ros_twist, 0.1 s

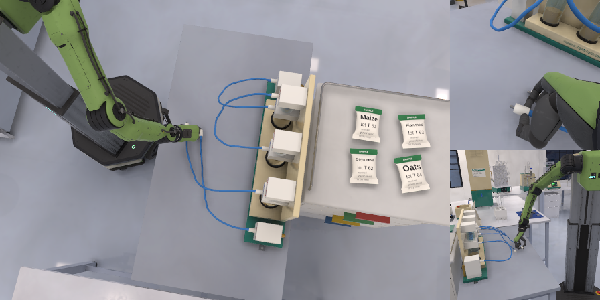R 68 -508 23, 13 35 -93, 54 -81 -23, 3, tips 18 34 106, 18 58 107, 7 45 62, -10 43 55. Base. Camera -209 -884 1533, 19 13 -97, 54 -84 -1

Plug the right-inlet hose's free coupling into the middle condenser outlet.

twist: {linear: {x: -0.074, y: -0.129, z: 0.013}, angular: {x: -0.25, y: 0.37, z: -0.55}}
gripper: {position: 0.000}
thumb: {thumb_x: -0.004, thumb_y: -0.030, thumb_z: 0.020}
index: {index_x: -0.010, index_y: 0.030, index_z: 0.020}
middle: {middle_x: 0.000, middle_y: 0.000, middle_z: 0.000}
ring: {ring_x: 0.000, ring_y: 0.000, ring_z: 0.000}
cmd_vel: {linear: {x: 0.000, y: 0.000}, angular: {z: 0.00}}
